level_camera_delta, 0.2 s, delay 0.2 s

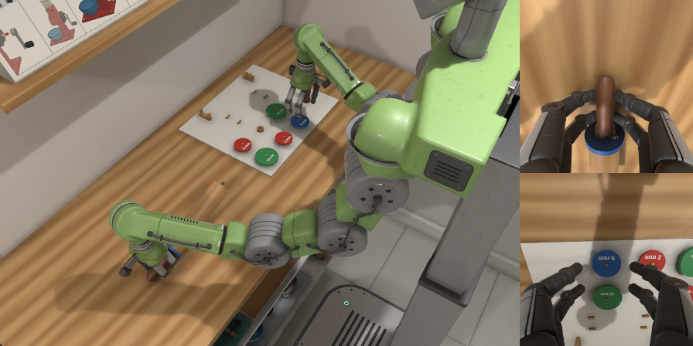R 145 1078 1266, 0 100 -1, -56 -1 -83, 67, tips 19 -42 146, 18 41 146, -18 42 146, -18 -42 147. L -254 1147 706, 9 98 16, -83 -1 56, 20, tips 19 16 146, 18 -20 145, -18 -19 146, -18 15 146. Base. Camera 1171, 1 74 67, 100 -1 0

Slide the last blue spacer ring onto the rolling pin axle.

R498508499501500500493t500504500i500494500m500494500r500506500 L502507500500500499485t500478489i500534482m499532484r499471485 B500500500
